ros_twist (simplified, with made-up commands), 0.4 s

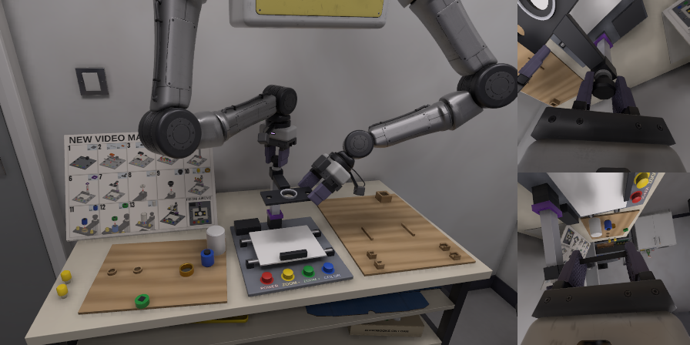R -22 -39 194, 1 71 -71, -100 3 1, 63. L 99 18 245, 1 0 -100, 77 64 1, 32. Base. Camera -713 288 584, 88 -24 -41, -25 -97 1

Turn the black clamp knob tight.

right_twist: {linear: {x: 0.000, y: 0.000, z: 0.000}, angular: {x: 0.00, y: 0.00, z: 0.00}}
right_gripper: {position: 0.057}
left_twist: {linear: {x: 0.001, y: -0.002, z: -0.001}, angular: {x: 0.03, y: 0.01, z: -1.91}}
left_gripper: {position: 0.022}
cmd_vel: {linear: {x: 0.000, y: 0.000}, angular: {z: 0.000}}
